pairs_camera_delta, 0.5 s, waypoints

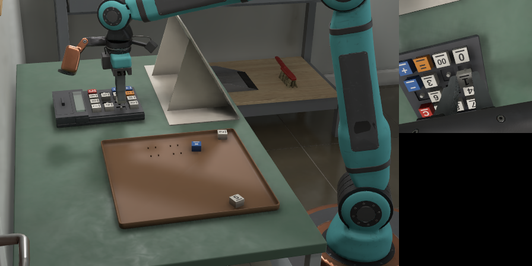R -207 -104 1749, -2 89 46, 25 45 -86, 22. Base. Camera 791, 2 -89 -46

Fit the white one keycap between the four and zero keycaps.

position x=+0 y=+13 z=+6 grip=-22
